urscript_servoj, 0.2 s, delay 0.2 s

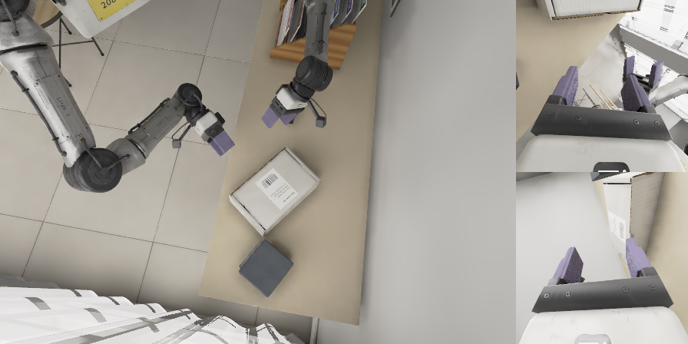R joints 52 19 -114 110 -25 -100 21, 413 -28 956, 94 0 -34, -34 0 -94, 70. L joints 40 43 -60 102 85 -65 34, 454 135 984, -8 -61 -79, -11 -78 61, 70. Torso joints 502. Camera 759 -246 1891, -23 24 -94, 67 74 3
servoj([0.9061, 0.3282, -1.9916, 1.9231, -0.4285, -1.7414, 0.3630]) # right
rq_move(65) # right
servoj([0.6936, 0.7541, -1.0530, 1.7781, 1.4866, -1.1309, 0.6008]) # left
rq_move(64) # left
set_torso([0.502])

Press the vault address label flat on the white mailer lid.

halt
